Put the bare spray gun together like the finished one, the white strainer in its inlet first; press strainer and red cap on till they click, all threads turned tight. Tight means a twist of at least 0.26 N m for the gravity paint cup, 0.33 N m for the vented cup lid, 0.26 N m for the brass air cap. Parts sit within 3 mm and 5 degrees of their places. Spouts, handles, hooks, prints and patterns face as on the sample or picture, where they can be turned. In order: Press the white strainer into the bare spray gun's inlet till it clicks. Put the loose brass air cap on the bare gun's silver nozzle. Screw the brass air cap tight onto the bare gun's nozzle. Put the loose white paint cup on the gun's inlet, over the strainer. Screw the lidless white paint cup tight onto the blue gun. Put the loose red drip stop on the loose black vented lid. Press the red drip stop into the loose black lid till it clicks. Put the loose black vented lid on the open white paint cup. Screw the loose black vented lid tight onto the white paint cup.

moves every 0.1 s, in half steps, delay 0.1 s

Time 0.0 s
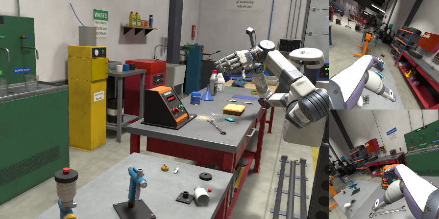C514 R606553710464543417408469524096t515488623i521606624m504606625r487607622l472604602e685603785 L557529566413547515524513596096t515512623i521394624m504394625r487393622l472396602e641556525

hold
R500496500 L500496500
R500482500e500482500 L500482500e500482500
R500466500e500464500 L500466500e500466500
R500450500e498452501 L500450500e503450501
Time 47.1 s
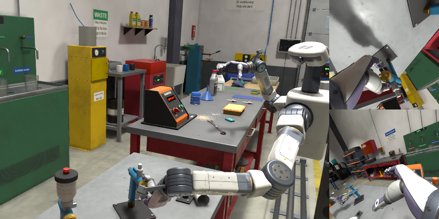C514 R588546658455543422411469534096t515488623i521606624m504606625r487607622l472604602e675596723 L491626490454500589490401495035t515478624i524428626m506428625r490460566l479461559e588603476

L499498498510500481500t501492499i499507499m500506499r500500499l500500499
Lt502483496i499510498m500509497r500500497l501500497
Lt502479494i499511497m499510496
L500500500500500500500t502482495r500500497l501499497
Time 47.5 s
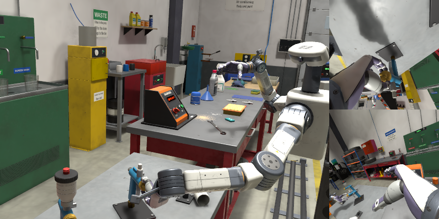C514 R588546658455543422411469534096t515488623i521606624m504606625r487607622l472604602e675596723 L491626489454500589478403488029t515475624i524432625m506431625r490460565l479461558e585601477

Lt502482495i498511497m499511497r500500497l501499497
hold
Lr500500497l500500498
L501500502497500508500r500500497l500500498
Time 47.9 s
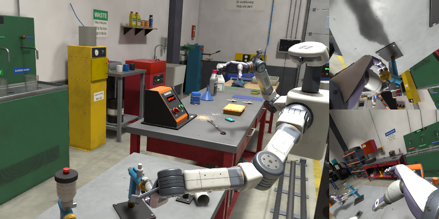C514 R588546658455543422411469534096t515488623i521606624m504606625r487607622l472604602e675596723 L491626489454500589478403488027t515474624i523432625m505432625r490460561l479460555e585601477

L501500502491500516500
L501500502481502535500
L499500503471502554500t500481494r499499498l500499499
L499502503460500575500e577568489
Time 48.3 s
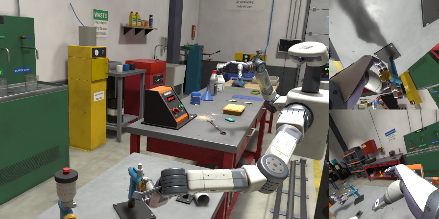C514 R588546658455543422411469534096t515488623i521606624m504606625r487607622l472604602e675596723 L492626490454500589495400497027t517474624i523432625m505433625r491460558l479460553e592606475

L500500500452498591500
L500500500447498602500t499480495m501508497r500499499l500499499
L500500500448500604500
L501500502447500602500
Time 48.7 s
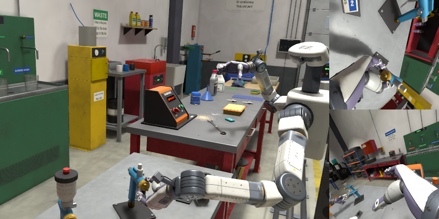C514 R588546658455543422411469534096t515488623i521606624m504606625r487607622l472604602e675596723 L491626490454500589547415524027t516475624i523433625m505433625r490459557l478459552e605620476

L501500502448498597500r500498499
L501500502452498591500
L500500500455500588500
L500502500457500583500e441548598
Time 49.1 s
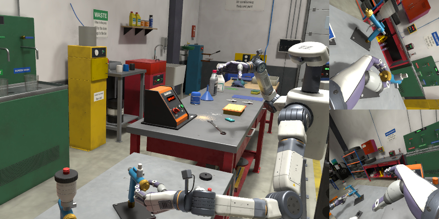C514 R588546658455543422411469534096t515488623i521606624m504606625r487607622l472604602e675596723 L492626490454500589587478545027t515474624i523432625m506432625r490457556l478458551e609639491

L500502500460498575500
L498502501468498562500t500488497i500506499m500506498
L500500500478500543500t500498500i500501500m500501500
L500500500487500527500t500502500i500498500m500498500
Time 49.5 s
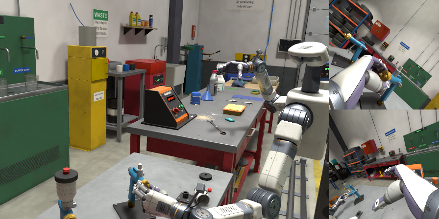C514 R588546658455543422411469534096t515488623i521606624m504606625r487607622l472604602e674596723 L492626490454500589581540543028t515475624i524432625m506432625r490457556l478458551e596645507

Lt500504500i499496500m500496500
L498500501498500501500t500508500i499492500m500492500r500501501l500501501
L500500500503500490500t500508500i500493500r500501502
L500500500511500479500t500505500r500502506l500502505
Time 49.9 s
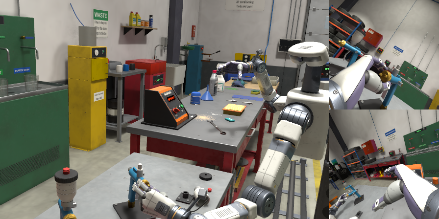C514 R588546658455543422411469534096t515488623i521606624m504606625r487607622l472604602e675596723 L491626490454500589578547541040t515481624i523426625m506426626r490457556l478459551e595644507

L500500500520500462500t500501500r500501504l501501504
L500500500530500445500r500501507l501502504
L502498499538500427500l501501504e563482431
L502498499544500419500r500501504l500500504
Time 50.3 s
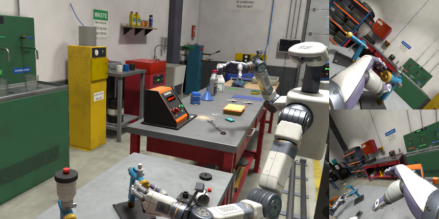C514 R588546658455543422411469534096t515488623i521606624m504606625r487607622l472604602e674596723 L491626490454500589587521545046t515483624i523423625m506423626r490459562l479461556e601645504

L500498500546500414500l500500502
L498500501547500411500l500500501
L498500501547500411500
L500500500548500409500
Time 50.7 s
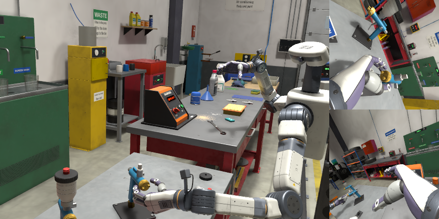C514 R588546658455543422411469534096t515488623i521606624m504606625r487607622l472604602e675596723 L492626490454500589580456541045t515483624i523423625m506423626r490460566l479461559e609635486

L499500498549500406500e456406448
L497500499548500409500
L498500501548500409500
L498500501547500411500t500493500i500507500m500508500
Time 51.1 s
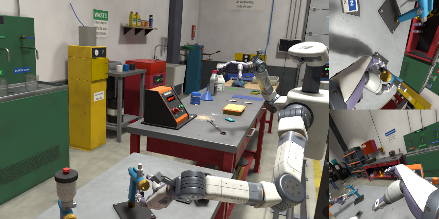C514 R588546658455543422411469534096t515488623i521606624m504606625r487607622l472604602e675596723 L491626490454500589525404512045t515483624i523423625m506423626r490460566l479461559e597612475

L499498498535500431500t500497500i500501500m500502500
L501498497527500449500t501490498i500504499m500505498r500500499l500499499
L502498499520500462500t500496500i500505500m500506500r500500501l501500500
L500498500513500473500t500497500i500504500m500505500
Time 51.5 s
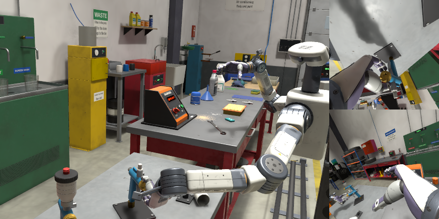C514 R588546658455543422411469534096t515488623i521606624m504606625r487607622l472604602e675596723 L491626490454500589482402490037t515478624i523426625m506427625r490460566l478461559e586602477

L500502500507502484500t500504501i500503501m500504501r500500501l500500501
L498500501498502501500t501496499i500501500m500502499r500500499
L499500503490500519500t502487497i499505499m500505498r500500497l500500498
L501500502483500534500t502479494i499508497m500509496e549528477
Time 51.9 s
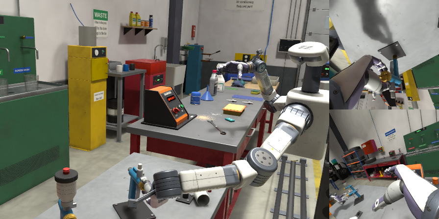C514 R587546658455543422411469534096t515488623i521606624m504606625r487607622l472604602e674596723 L491626489454500589472405486031t515476624i524431626m506431626r490460566l478461560e583600478

L501502502478500543500i499509498r500500497l501499497
L498502501468500562500t500480495i499510498m500511497r500500497l501499497
L500502500458500580500i499510498r500500497
L502500499452498591500m499510497r500500497l500500498
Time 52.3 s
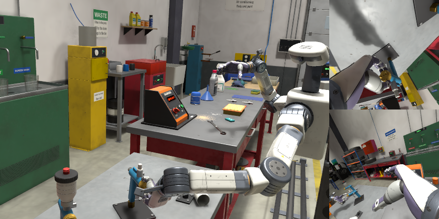C514 R588546658455543422411469534096t515488623i521606624m504606625r487607622l472604602e675596723 L491626490455500589508400504028t516475624i523432625m506432625r490460562l479460556e597611475

L500500500452498591500r500500497l500500498
L500500500454500591500
L500500500452500591500t499480494r500499497l500499498
L500500500454498591500
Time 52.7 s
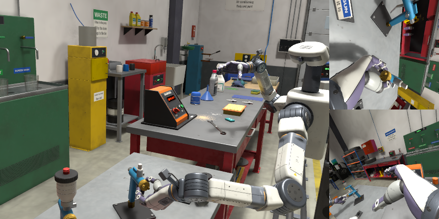C514 R588546658455543422411469534096t515488623i521606624m504606625r487607622l472604602e675596723 L492626490455500589565432533028t516474624i523432625m505432625r491460559l479460554e608630482

L500500500455498588500
L500500500455500588500r499499499l500499498
L499500498452500587500e446554598
L500502500457500579500
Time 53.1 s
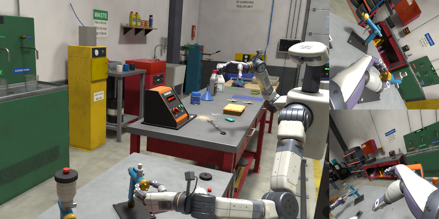C514 R588546658455543422411469534096t515488623i521606624m504606625r487607622l472604602e675596723 L492626490454500589588488545028t515474624i523432625m505432625r490459557l478459552e607641495

L500502500466500567500t500482495i499508498m501509497r500499500
L500500500474500551500t500492498i500504499m500504499
L500500500483500532500t500501500i500499500m500499500r500501500
L500500500489500517500t500502500i500497500m499497500r500501500
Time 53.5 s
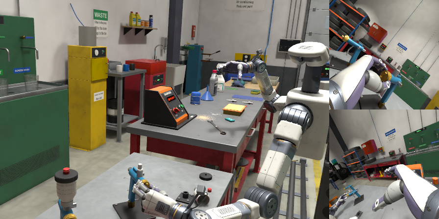C514 R588546658455543422411469534096t515488623i521606624m504606625r487607622l472604602e674596723 L491626490454500589580543542029t515476624i524432625m506432625r490458556l478458551e595644508

Lt500504500i500495500m500495500
Lt499507500i500492500m500491500r500500503l500500502
Li500494500m501493500r500501504l500501503
Lt500504500m501496500r500499505l501502506
